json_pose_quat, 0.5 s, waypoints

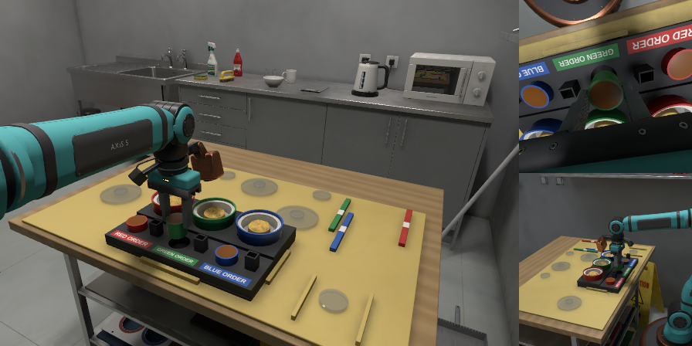R 427 22 103, 0 0 -100, 11 99 0, 48. Camera -148 -383 527, 86 31 -41, 35 -94 2
{"arm": {"position": [0.427, 0.022, 0.103], "rotation": [0.002, -0.057, -0.998, -0.002], "gripper": 0.048}}

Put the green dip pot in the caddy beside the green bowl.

{"arm": {"position": [0.427, 0.018, 0.091], "rotation": [0.002, -0.052, -0.999, 0.002], "gripper": 0.046}}
